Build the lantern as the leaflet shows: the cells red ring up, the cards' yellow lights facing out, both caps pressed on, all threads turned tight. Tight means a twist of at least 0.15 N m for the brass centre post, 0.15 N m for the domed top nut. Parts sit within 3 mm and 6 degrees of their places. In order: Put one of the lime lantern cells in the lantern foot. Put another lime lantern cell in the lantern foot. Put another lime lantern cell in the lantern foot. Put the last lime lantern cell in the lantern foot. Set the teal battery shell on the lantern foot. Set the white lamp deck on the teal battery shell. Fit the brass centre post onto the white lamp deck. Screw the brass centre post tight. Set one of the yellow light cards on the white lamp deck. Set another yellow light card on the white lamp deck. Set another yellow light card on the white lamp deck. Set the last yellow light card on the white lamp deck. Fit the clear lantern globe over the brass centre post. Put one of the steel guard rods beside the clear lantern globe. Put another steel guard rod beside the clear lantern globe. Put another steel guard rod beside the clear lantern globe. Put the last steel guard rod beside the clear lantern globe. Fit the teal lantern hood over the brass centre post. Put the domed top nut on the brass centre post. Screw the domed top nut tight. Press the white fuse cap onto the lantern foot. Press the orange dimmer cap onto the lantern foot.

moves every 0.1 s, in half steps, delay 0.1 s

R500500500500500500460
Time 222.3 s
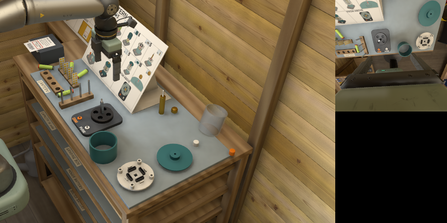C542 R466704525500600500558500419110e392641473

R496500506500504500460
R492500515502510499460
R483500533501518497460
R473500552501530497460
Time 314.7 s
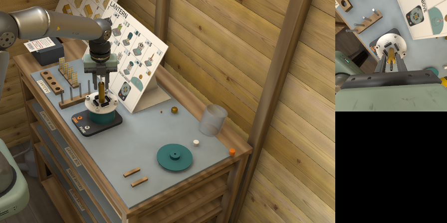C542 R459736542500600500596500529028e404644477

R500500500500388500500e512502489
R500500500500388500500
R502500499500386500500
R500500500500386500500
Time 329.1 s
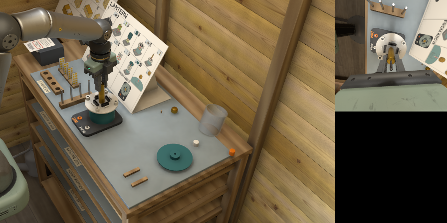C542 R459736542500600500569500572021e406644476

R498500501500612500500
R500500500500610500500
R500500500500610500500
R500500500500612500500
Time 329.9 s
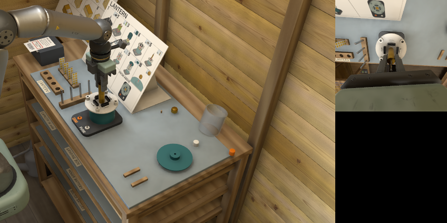C542 R459736542500600500561500421021e403644479

R500500500500612500500
R500500500500614500500
R500500500500614500500
R500500500499614498500
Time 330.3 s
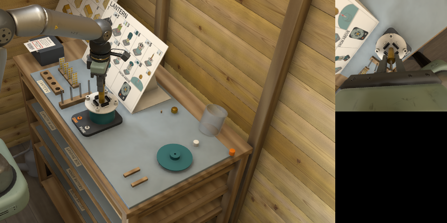C542 R459736542500600500481500402022e402644481

R500500500500614500500
R500500500500614500500
R500500500500614500500
R500500500500614500500
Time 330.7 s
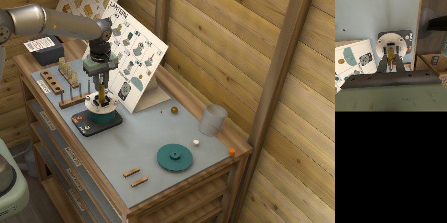C542 R459736542500600500413500450022e400644482

R499500498500608500500
R499500498500596500500
R500500500500580500500
R500500500500564500500
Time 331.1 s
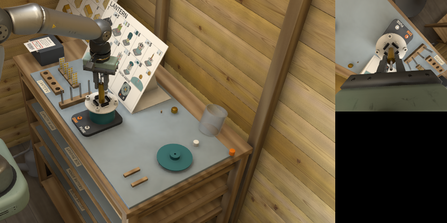C542 R459736542500600500403500524022e399644483

R500500500500544500500
R497500499500524500500
hold
hold
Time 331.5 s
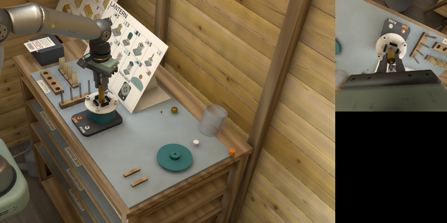C542 R459736542500600500413500549021e398644483

R500500500498500501510
R500500500498500501509
hold
hold
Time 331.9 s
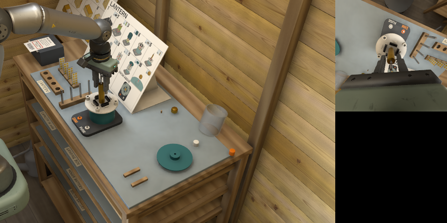C542 R459736542500600500413500549030e399644483

R500498500
R500492500
R500482500
R500464500
R500444500
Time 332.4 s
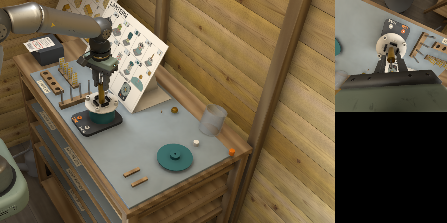C542 R459734542500600500413500549030e398643483

R499436498
R500436500500500500503
R499450503500494500500
R496468506500486500500
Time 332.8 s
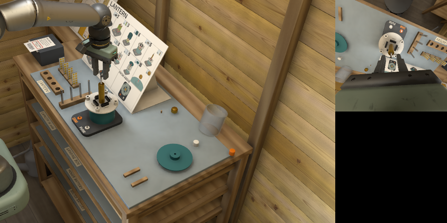C542 R459721541500600500413500549033e396642480

R492484511500474500500
R488496515500460500500
R485500519500446500500
R484500522498438501500
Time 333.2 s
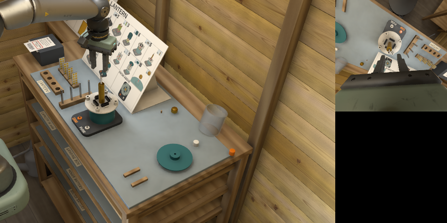C542 R457717544500600500405500531033e395642480

R483500524498436501500
R483500524500436500500
R482500523500436500500
R483502524500436500500
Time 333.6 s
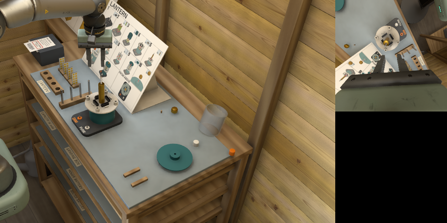C542 R454716549500600499402500482033e396643481

R483502524500436500500
R484500522499436498500
R484500522499436498500
R483500524500436500500e511504503
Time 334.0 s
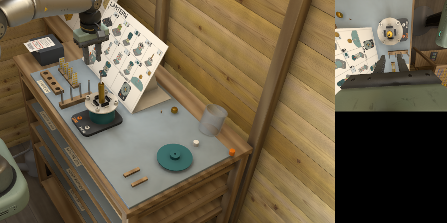C542 R450717554501600499422500437033e396643483

R483500524500436500500
R485500523500436500500
R482500525500436500500
R483500524500436500500
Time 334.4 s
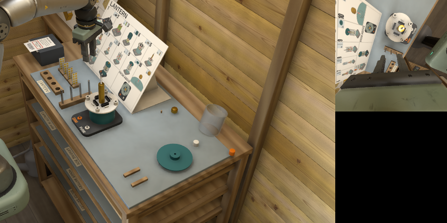C542 R446717559502600500462500407033e398644484

R483500524499434498500
R483500524499436498500
R482500523500436500500
R482500523500436500500
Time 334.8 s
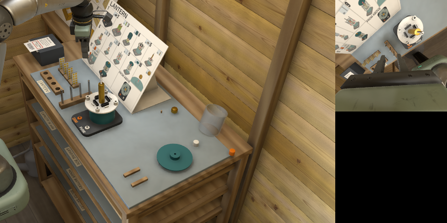C542 R443717565503600500512500401033e399644486

R483500524502436499500
R482500525502436499500
R483500524500436500500
R483500524500434500500
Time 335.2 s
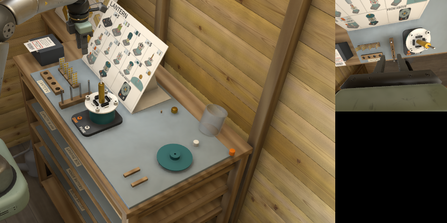C542 R439717570503600502558500419033e400645487

R483500524500436500500
R482500523502436499500
R482500523502436499500
R483500524500436500500
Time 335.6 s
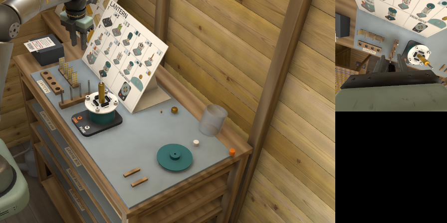C542 R435717576501600504590500457033e402646490

R483510524500436500500
R481524523500436500500
R481546523501436502500
R483568524501436502500
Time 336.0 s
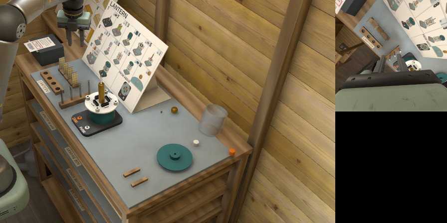C542 R431719581500600504600500505033e405648493

R486588521500440500500
R485600519502448499500
R489598514502462499500
R493584508500478500500
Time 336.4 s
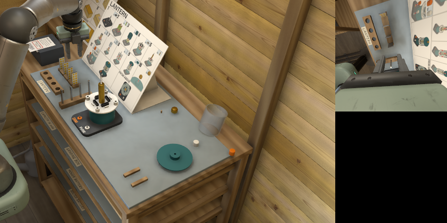C542 R427738586497600504587501549033e411653499

R495560503501490502500e523518515
R498536501
R502518499
hold
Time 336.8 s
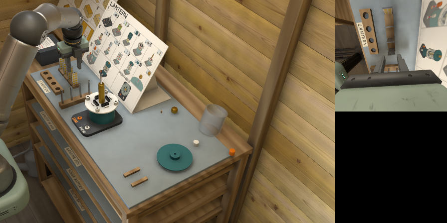C542 R426752587496600504581501558033e416657503

hold
R502500499
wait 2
R500500500502500499500
R500502500
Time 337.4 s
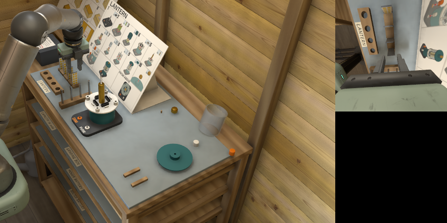C542 R426753587496600504581501558033e416657503

R502512499502500499500
R503524501
R500528500
R498526501
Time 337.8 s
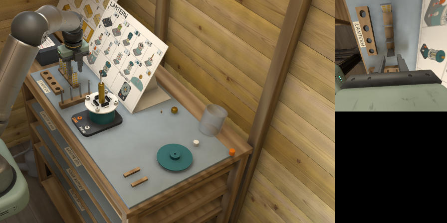C542 R427756587497600505581500558033e417658504

R498518501
R500508500500500500485
hold
hold
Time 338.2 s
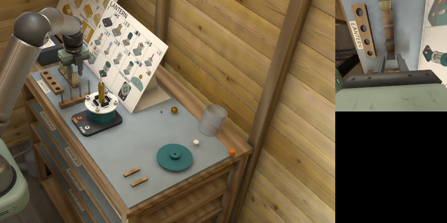C542 R427760587497600505581500558028e418659505

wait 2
R500498500500500500494
R500496500
R500486500
R500470500
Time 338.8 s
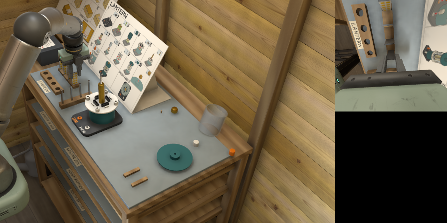C542 R427759587497600505581500558023e417659505

R500440500
R501414497
R508390489
R516376478
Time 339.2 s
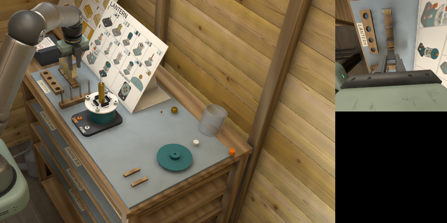C542 R427747587497600505581499558023e414655501

R530372458
R545374439497500499500
R557386423
R562404414495500498500
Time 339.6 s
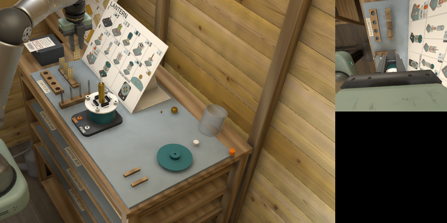C542 R433718578497600505581499558023e408648489

R565432408
R568460409496500497500
R568484409
R565498412497500499500
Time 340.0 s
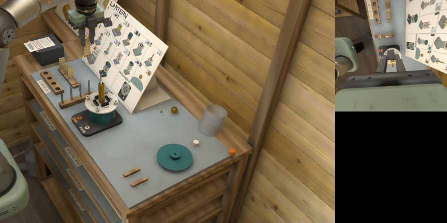C542 R447702558499600503581500558023e402644479

R560510420496500497500
R552524430496500497500
R533546451
R521566471
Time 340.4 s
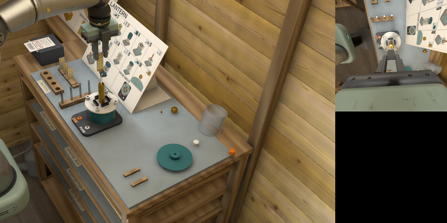C542 R460704540500600501581500558023e399642473

R510582488
R504590495
R500586500
R498572501
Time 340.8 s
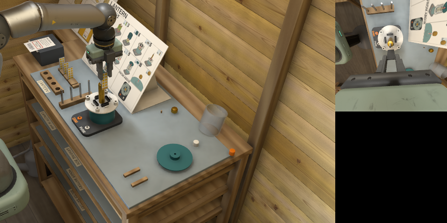C542 R463722536500600500581500558023e401643473

R498548501
R500524500
R500512500
R501506502
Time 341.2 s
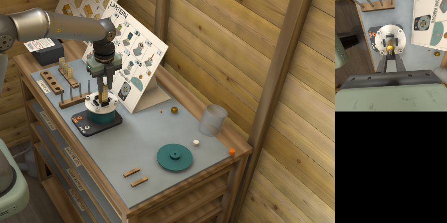C542 R463733536500600500581500558023e404644474

hold
R500500500
hold
R500500500
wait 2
R500502500
R500504500
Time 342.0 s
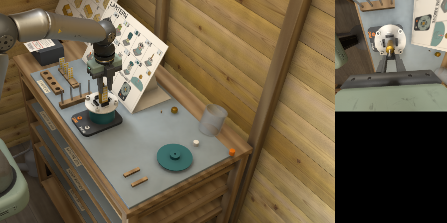C542 R463734536500600500581500558023e405644474

R499508498
R499510498
R500510500
R500510500
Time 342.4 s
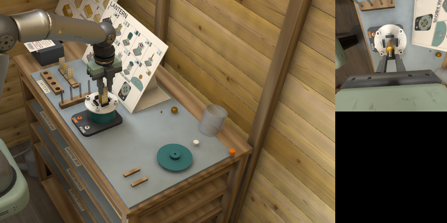C542 R463736536500600500581500558023e405644474

R500510500
R500512500
R500508500
hold
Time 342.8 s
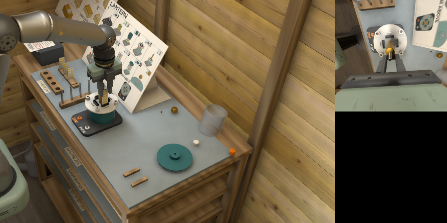C542 R463738536500600500581500558023e406644475

hold
R500500500500500500510
R500500500500500500508
hold
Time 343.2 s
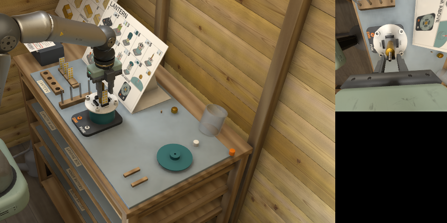C542 R463738536500600500581500558033e406644475

hold
hold
hold
R500494500
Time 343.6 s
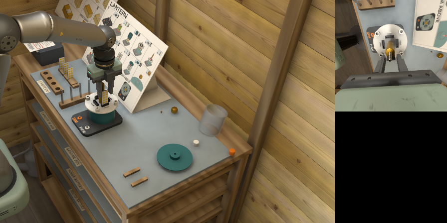C542 R463738536500600500581500558031e406644475

R500488500
R500474500
R500456500
R496444505500500500503
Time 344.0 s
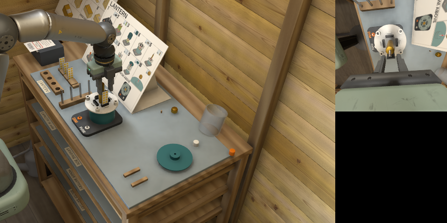C542 R463734536500600501581500558031e405644474

R489440514
R478450532
R463466551
R450484569
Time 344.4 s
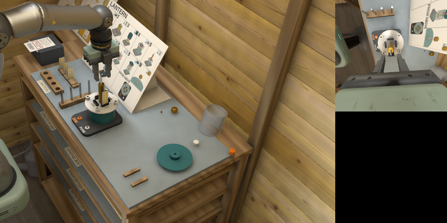C542 R459722541500600501581499558034e401643474

R443494581
R437500587e521510527
R435502588503500501500
R438506588
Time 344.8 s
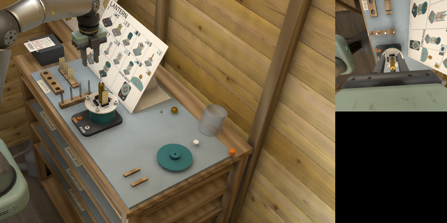C542 R446721559500600501581500558034e404644480

R436514589
R435534588
R435556588
R439574583
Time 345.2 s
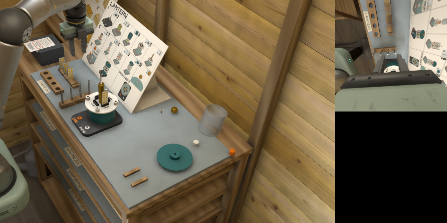C542 R432726579500600501581499558034e409649491

R448586574
R460588557
R474580536
R487560518
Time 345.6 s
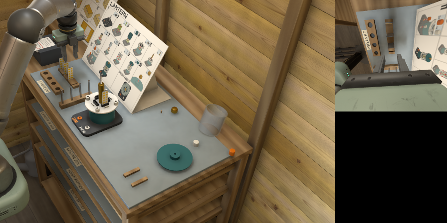C542 R421745594500600501581500558034e413657506

R496538506
R498520501
R500508500
hold
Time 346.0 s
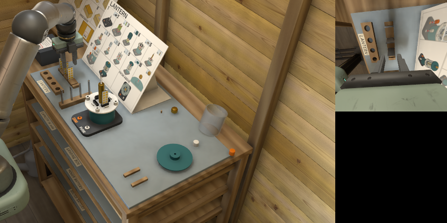C542 R420753595500600501581499558034e414661511

hold
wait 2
R502500499502498504500
R504502498
R504514498
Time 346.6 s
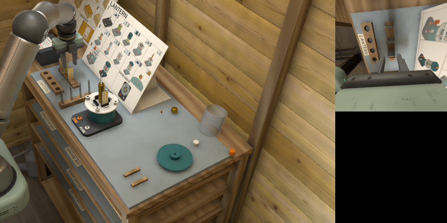C542 R420753596499600502581500559034e415661510

R500526500501500502500
R500528500
R502526499
R500516500
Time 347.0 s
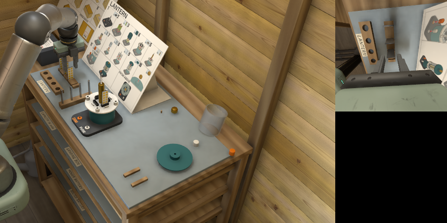C542 R421757595497600503581500559034e416662511

R500506500500500500484
hold
hold
hold
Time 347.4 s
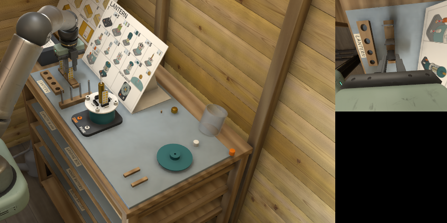C542 R421760595497600503581500559023e417662512

hold
R500500500500500500494
R500498500
R500488500
R500472500
R500446500
R502422499
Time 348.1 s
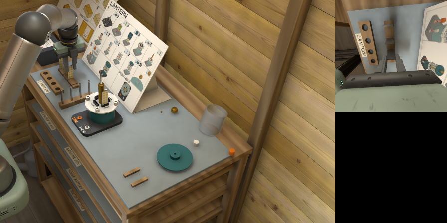C542 R421756595497600503581500559023e416662511

R505400493500494500500
R512388485499486498500
R526384471499472498500
R539384457500460500500
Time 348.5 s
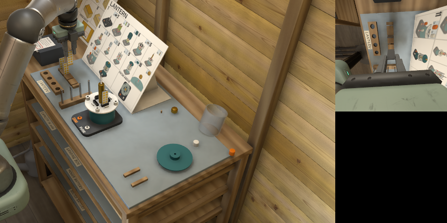C542 R422735594498600503578500563023e413656504

R549384446498452501500
R554388439497446499500
R556398438499444498500
R557412437499442498500
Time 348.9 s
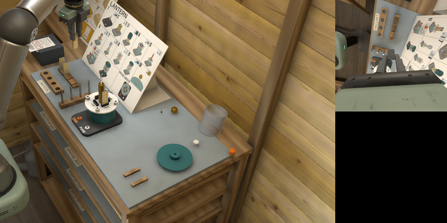C542 R432709582498600501550500586023e411651493

R556440438499442498500
R557468439499444498500e509492461
R557496437499442498500
R557524437499442498500
